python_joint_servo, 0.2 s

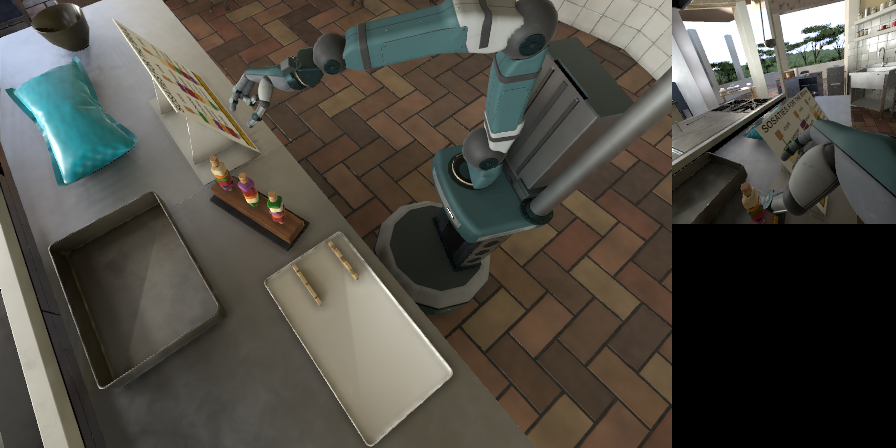R joints 13 3 100 16 65, 665 -106 259, 68 40 -62, 51 -86 0, 32, tips 16 14 124, 15 79 126, 7 44 74. Torso joints 504. Camera 583 477 810, -9 -43 -90, -97 23 -1
arm.servo_j([0.234, 0.060, 1.751, 0.274, 1.130])
arm.gripper.move(0.032)
arm.move_thumb(0.016, 0.014, 0.124)
arm.move_index(0.015, 0.079, 0.126)
arm.move_middle(0.007, 0.044, 0.074)
torso.move(0.504)

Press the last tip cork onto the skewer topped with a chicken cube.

arm.servo_j([0.236, 0.055, 1.752, 0.283, 1.129])
